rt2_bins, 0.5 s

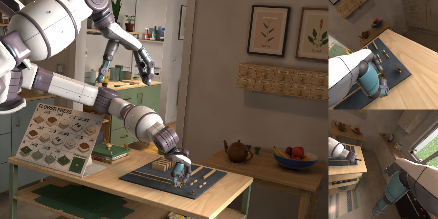R 393 -515 532, 1 -1 -100, 100 0 1, 119, tips 21 -14 152, 30 130 154, 6 130 155. L 762 -165 34, 1 0 -100, -79 -62 -1, 16, tips 24 -32 133, 26 -83 135, 9 -54 80. Base. Camera 68 -1783 687, 34 92 -18, 94 -33 8

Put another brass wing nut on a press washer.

0 128 128 128 128 128 128 0 128 128 128 128 128 128 128 128 128 112 161 138 129 129 60 252 128 128 128 128 128 128 128 127 127 128 128 128
